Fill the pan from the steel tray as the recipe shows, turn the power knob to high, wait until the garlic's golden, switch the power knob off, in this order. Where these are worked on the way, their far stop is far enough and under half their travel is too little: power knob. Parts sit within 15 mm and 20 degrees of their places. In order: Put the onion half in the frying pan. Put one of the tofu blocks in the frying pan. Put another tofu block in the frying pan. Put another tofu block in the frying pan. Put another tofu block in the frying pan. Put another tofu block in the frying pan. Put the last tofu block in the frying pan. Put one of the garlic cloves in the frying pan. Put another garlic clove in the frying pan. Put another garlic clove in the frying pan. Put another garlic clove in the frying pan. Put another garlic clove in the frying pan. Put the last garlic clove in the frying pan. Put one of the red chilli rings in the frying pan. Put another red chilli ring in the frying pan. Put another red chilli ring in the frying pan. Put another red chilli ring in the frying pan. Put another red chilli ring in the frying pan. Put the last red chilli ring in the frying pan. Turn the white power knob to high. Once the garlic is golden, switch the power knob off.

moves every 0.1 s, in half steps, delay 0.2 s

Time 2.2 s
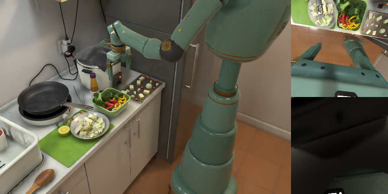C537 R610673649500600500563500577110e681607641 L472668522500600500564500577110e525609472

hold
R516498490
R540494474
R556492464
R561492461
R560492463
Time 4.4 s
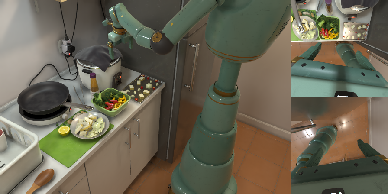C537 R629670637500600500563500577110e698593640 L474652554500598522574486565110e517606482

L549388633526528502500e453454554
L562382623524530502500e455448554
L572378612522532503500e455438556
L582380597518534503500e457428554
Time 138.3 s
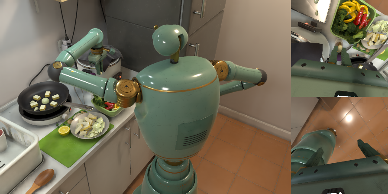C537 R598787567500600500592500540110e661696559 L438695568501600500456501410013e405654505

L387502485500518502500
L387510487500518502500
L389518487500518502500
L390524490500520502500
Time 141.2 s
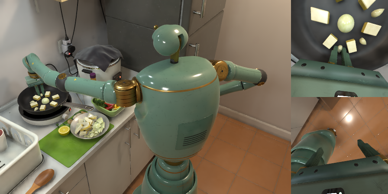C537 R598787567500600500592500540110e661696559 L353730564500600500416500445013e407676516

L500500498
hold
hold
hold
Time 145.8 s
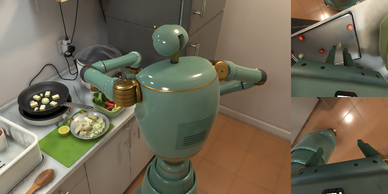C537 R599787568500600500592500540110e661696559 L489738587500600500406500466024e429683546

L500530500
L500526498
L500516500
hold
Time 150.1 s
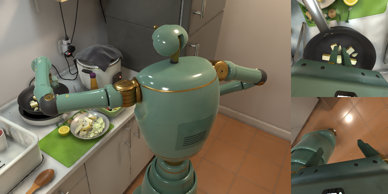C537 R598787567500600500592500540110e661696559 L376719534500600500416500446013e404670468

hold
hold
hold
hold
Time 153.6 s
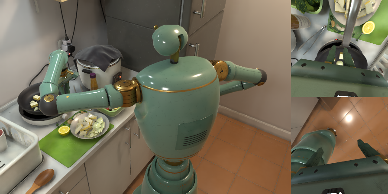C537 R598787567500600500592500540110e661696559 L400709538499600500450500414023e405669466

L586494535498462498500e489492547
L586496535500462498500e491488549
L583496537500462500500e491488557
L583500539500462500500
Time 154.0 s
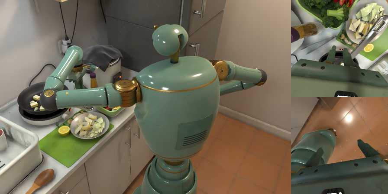C537 R598787568500600500592500540110e661696559 L418707545500600500476500403023e403669474

L581502543500462498500
L581504543500460498500
L581506543500460498500
L580506544500462498500
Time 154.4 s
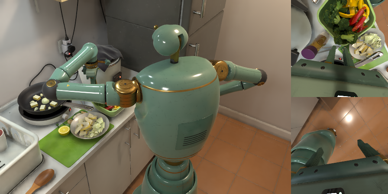C537 R599787568500600500592500540110e661696559 L435707553500600500505500400023e402666488

L578508546500462500500
L576510548502462500500
L575512550502462498500
L573514550500462498500
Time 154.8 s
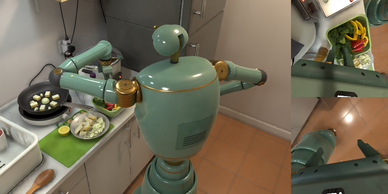C537 R599787567500600500592500540110e661696559 L452709562499600499533500406023e404663506

L573516552500462498500
L571516553502462500500
L571516555502462500500
L571518555502462498500
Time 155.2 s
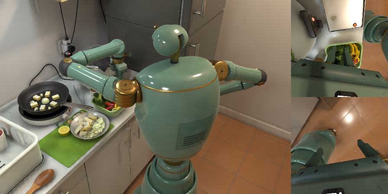C537 R599787568500600500592500540110e661696559 L468713573500600499558500419023e412660525

L568520557502462498500
L566522559502462498500
L564522560502462498500
L564524560502462498500
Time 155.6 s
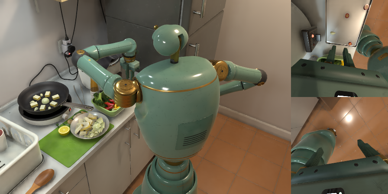C537 R599787568500600500592500540110e661696559 L483717585499600499579500438023e423658540

L561526562502462500500
L559528562502462500500
L559530564502460498500
L555532565502462498500
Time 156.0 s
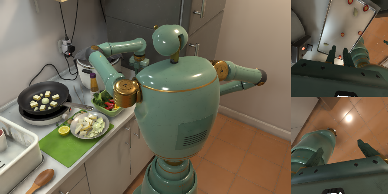C537 R599787567500600500592500540110e661696559 L497722597499600499593501463023e438659553

L551532564502464498500
L547534562502464500500
L539532552502468500500
L530528543502474498500
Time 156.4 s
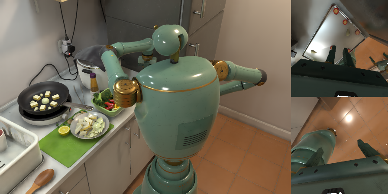C537 R599787568500600500592500540110e661696559 L509729611500600499599500490023e455662561

L518526531502480498500
L507522519502488500500
L503512509502494500500
hold
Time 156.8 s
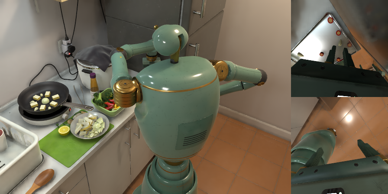C537 R599787568500600500592500540110e661696559 L515735619500600499600500508023e467668565

hold
hold
hold
L499514504500502500500
L499528506500504500500
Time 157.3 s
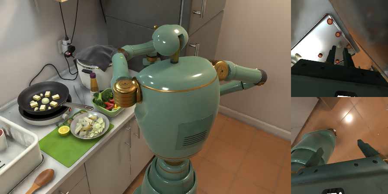C537 R599787567500600500592500540110e661696559 L515736619500600500600500509023e469669565

L499536504500504500500
L500534500
L500526498
L500514500
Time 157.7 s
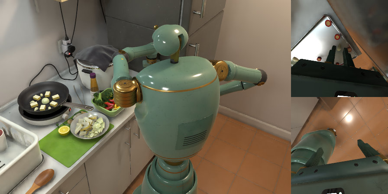C537 R599787568500600500592500540110e661696559 L515741620500600500600500507023e470672565

L500506500
hold
hold
L498500498500500500487
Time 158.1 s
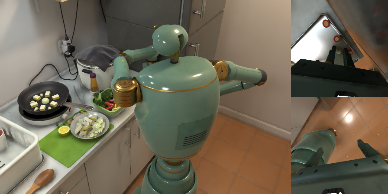C537 R599787568500600500592500540110e661696559 L515745620500600500600500507023e471675565

hold
hold
L500498500
hold
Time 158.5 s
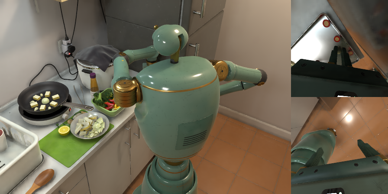C537 R599787568500600500592500540110e661696559 L515745620500600500600500507013e470675565

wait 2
L500478498
L499456496
L490438486500502500500
L480428475500506500500
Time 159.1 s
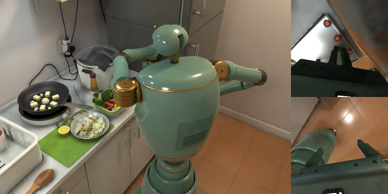C537 R599787568500600500592500540110e661696559 L515742620500600500600500507013e470674565

L461424462500508500500
L447422451500508500500
L437426446498510500500
L433430445498510500500
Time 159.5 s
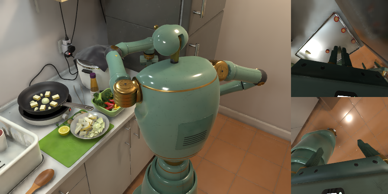C537 R599787568500600500592500540110e661696559 L509727614500600501600500503013e461664563

L429434445498510500500
L425438444498510500500
L420444443498508500500
L417448445498508500500
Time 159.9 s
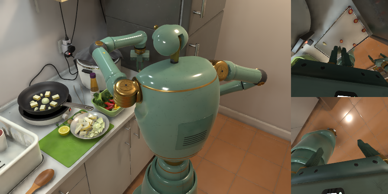C537 R599787568500600500592500540110e661696559 L494712603500600501600500495013e443653555

L415452447498510500500
L413456448498510502500
L409460448498510502500
L406464449498510502500
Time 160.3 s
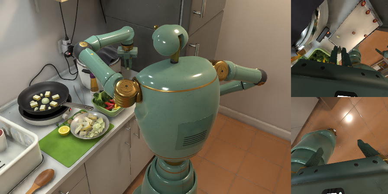C537 R599787567500600500592500540110e661696559 L477702592501600501599500489013e427647541

L404470451498510500500
L402476453498508500500
L397482456498508502500
L397488458498510502500
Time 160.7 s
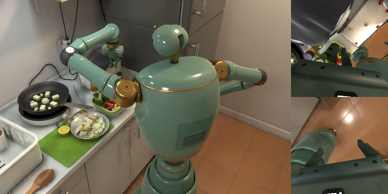C537 R599787567500600500592500540110e661696559 L456695582501600501598500482013e415646524

L397494460498510502500
L395498462498510502500
L392506463498508500500
L394512468498508500500
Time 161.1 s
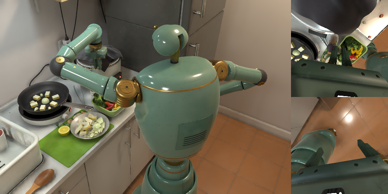C537 R599787567500600500592500540110e661696559 L435692574500600501597500475013e408649509

L393520472500510502500
L395526474500510502500
L396532476500508502500
L398540481500508502500
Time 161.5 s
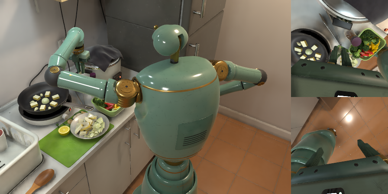C537 R599787567500600500592500540110e661696559 L412695568501600500595499468013e404655498

L399548485500510502500
L403554489500510502500
L410560494500508502500
L419562498500508502500
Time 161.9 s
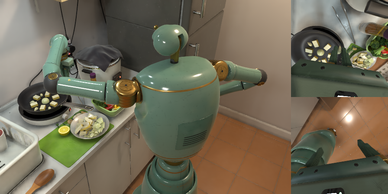C537 R598787567500600500592500540110e661696559 L390704564501600500592499462013e402662494

L435560500502508502500
L449554500502506502500
L465542501500504502500
L480532501500504502500
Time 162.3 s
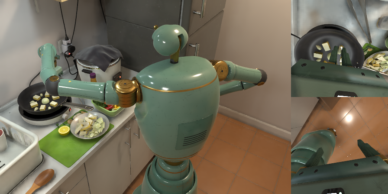C537 R598787568500600500592500540110e661696559 L375717564501600500590499457013e402668497

L492518501
hold
hold
hold
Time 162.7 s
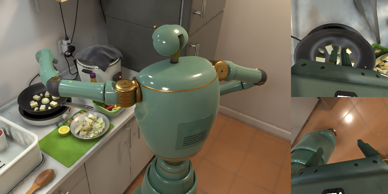C537 R598787567500600500592500540110e661696559 L371723565500600500589500455013e402670499

hold
L502512500
L504524501
L504530501
L502528500
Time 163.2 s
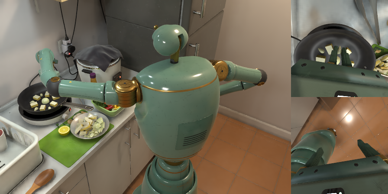C537 R599787567500600500592500540110e661696559 L371724565500600500589500455013e402671499

L500520500
L500512500
hold
L500500500502500500503
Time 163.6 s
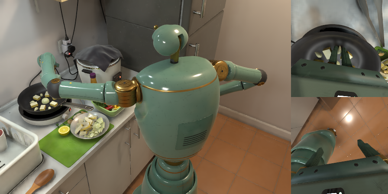C537 R598787567500600500592500540110e661696559 L372729565500600500589500455013e403673499

hold
L500500498500500500500
hold
hold
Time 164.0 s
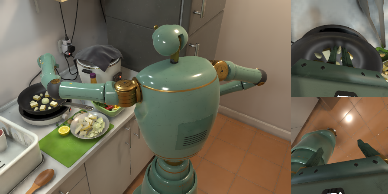C537 R599787567500600500592500540110e661696559 L371730565500600500589500455016e402673499

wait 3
L500474500
L504450499500498500500
L522438487500490500500
L542436476500480500506
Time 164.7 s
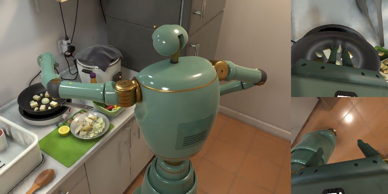C537 R598787568500600500592500540110e661696559 L372727565500600500589500455016e402673499

L566442467500472500500
L586450464500468500500
L598458468498466498500
L605464475498466498500
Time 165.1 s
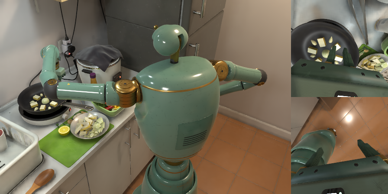C537 R598787567500600500592500540110e661696559 L382714560499600501595501470022e402668491

L608470484498466498500
L609472490498464498500
L610478496499464496500
L611482505499466496500
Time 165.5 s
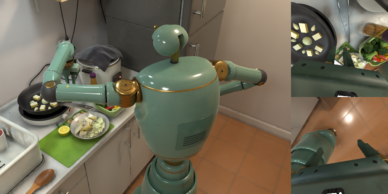C537 R599787567500600500592500540110e661696559 L404707555499600501600501494022e402665483

Re500500502 L611490515498466498500e502470539
L612496521500464498500
L609502529500464498500
L606510536500464498500
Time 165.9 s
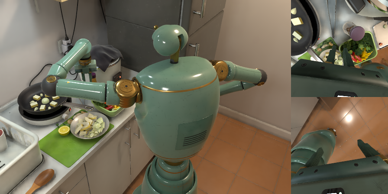C537 R598787567500600500592500540110e661696559 L427704556499600500598501520022e402661488

L603520544500464498500
L598528549500464498500
L591536556500464498500
L586544562500462498500
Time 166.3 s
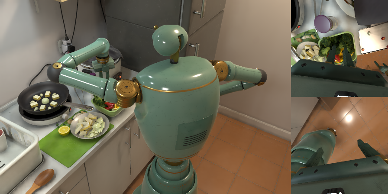C537 R599787567500600500592500540110e661696559 L449707564499600500589501545022e405654504

L577552564500462498500
L569560565502462498500
L559566564502464498500
L550566560502466498500
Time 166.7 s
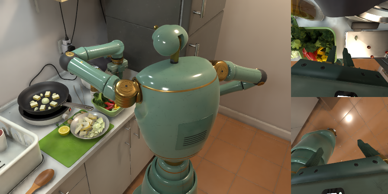C537 R599787568500600500592500540110e661696559 L467716577499600499573501568022e413653525

L539564552502470498500
L528556543504474499500
L516544529502482500500
L509532518502488500500
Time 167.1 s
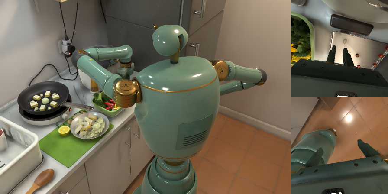C537 R599787568500600500592500540110e661696559 L476730588500600499555501583022e423658540

L505518509
hold
hold
L500500498500498500500
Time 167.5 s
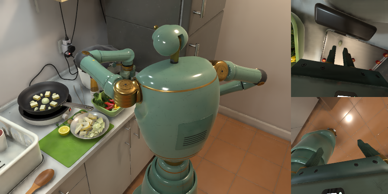C537 R599787568500600500592500540110e661696559 L478736592500600500549500587022e427662544

hold
hold
hold
L500512502500492500500
L502528502500482500500
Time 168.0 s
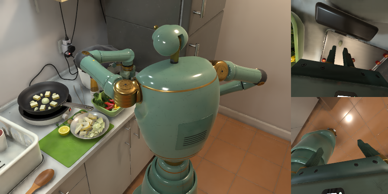C537 R599787568500600500592500540110e661696559 L478736592500600500548500588022e427662544

L502536502
L500534500
L500524500
L500514498
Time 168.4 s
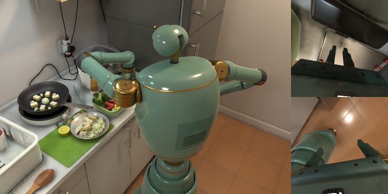C537 R599787568500600500592500540110e661696559 L478741592500600499541501591022e427665545

L500506498
hold
hold
L500498500500498500488
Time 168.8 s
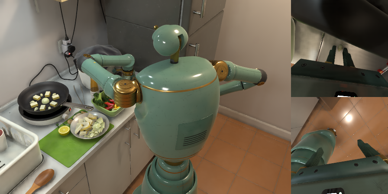C537 R599787568500600500592500540110e661696559 L478745592500600500541500591022e427667546

hold
hold
hold
hold
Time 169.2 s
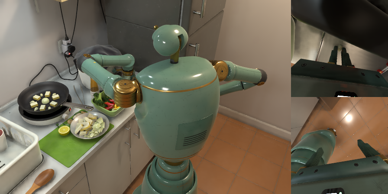C537 R599787568500600500592500540110e661696559 L478745592500600500540500592013e427667546

hold
L500480498
L501460496e491482491
L496440485502498500500
L488428472500494500500
L476422456500492500500
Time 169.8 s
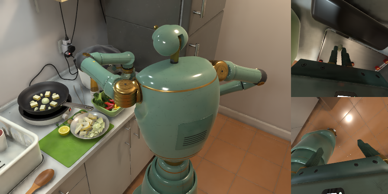C537 R599787568500600500592500540110e661696559 L478739592500600500540500592013e427665545

L466420442500490500500
L457424435498488500500
L448430431498488500500
L441436432498490500500
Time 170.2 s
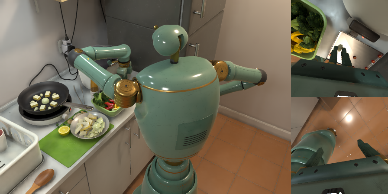C537 R599787568500600500592500540110e661696559 L472723582500600501534499594013e420654536

L435442432498490500500
L427448434498488500500
L420454437498488500500
L414462440498488502500
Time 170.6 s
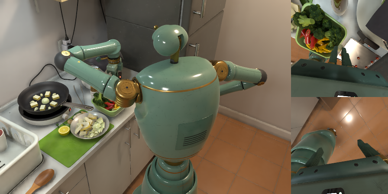C537 R599787567500600500592500540110e661696559 L459709568500600501527499596013e411647517

L409470444496490501500
L405478449498490500500
L402486455498488500500
L397496460498488502500
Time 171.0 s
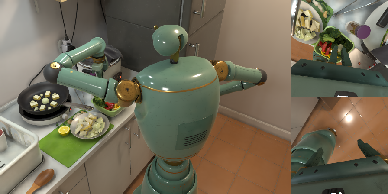C537 R599787567500600500592500540110e661696559 L440702556500600501519499598013e405649495

L394506468498488502500
L393516474498488502500
L394524480498488502500
L395534486500488502500
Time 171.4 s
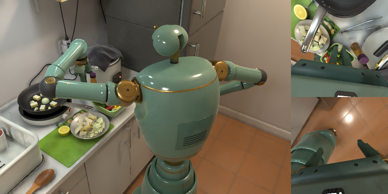C537 R599787567500600500592500540110e661696559 L419701549501600501510499599013e403657479

L396542492500488502500
L403550498500490502500
L413554503500490502500
L430552508500490502500
